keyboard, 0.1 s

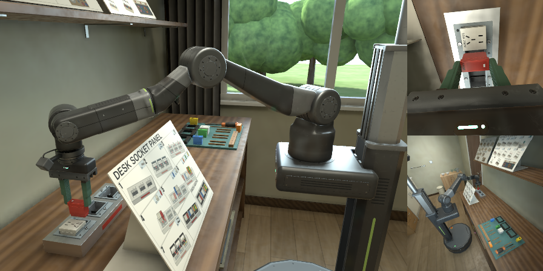R -342 428 724, 0 100 0, -98 0 21, 49. Base. Camera 541, 0 32 95, 100 0 0

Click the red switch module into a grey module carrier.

> f6 w1 x10
